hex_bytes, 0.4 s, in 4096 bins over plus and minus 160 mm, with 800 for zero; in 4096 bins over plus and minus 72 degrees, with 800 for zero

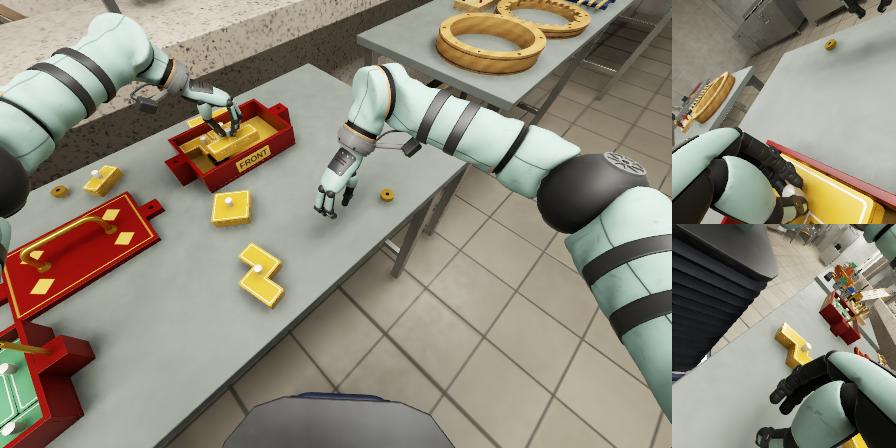R 0 403 307, 0 100 0, -74 0 -68, 22, tips 13 22 104, 20 57 105, 5 57 105. L -240 374 495, 1 100 2, -94 2 -35, 6, tips 13 -28 104, 20 -46 105, 5 -48 105. Base. Camera 470, -1 83 55, 100 1 0

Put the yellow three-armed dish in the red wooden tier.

800800800800800800B8E80080080080080080080080080081C7EF8BA800800800FFF800800800800800800800800800800800800
